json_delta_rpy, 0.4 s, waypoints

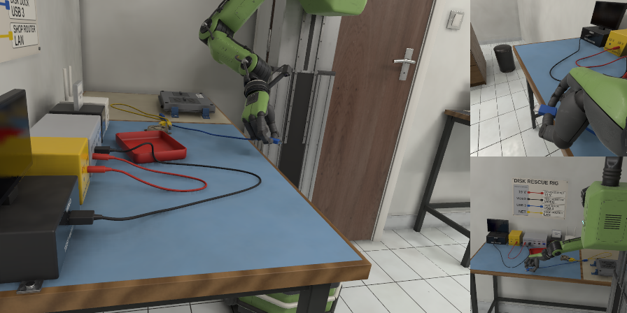R 381 -309 34, 37 35 -86, 71 -70 2, 4, tips 18 33 106, 18 60 108, 7 45 62, -10 43 56. Base. Camera 1098 -663 268, -89 32 -33, 31 95 10

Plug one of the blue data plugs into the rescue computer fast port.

{"arm": {"position": {"x": 4.4, "y": 0.7, "z": 0.0}, "rotation": {"roll": -0.2, "pitch": -0.2, "yaw": -0.1}, "grip": 0.00, "thumb": {"thumb_x": 0.1, "thumb_y": 5.8, "thumb_z": -3.1}, "index": {"index_x": 1.0, "index_y": -7.4, "index_z": -3.6}, "middle": {"middle_x": 0.0, "middle_y": -1.0, "middle_z": 0.8}, "ring": {"ring_x": 0.0, "ring_y": -0.5, "ring_z": 0.9}}, "base": {"forward": 0.1, "left": 0.0, "turn_left": 0.0}}
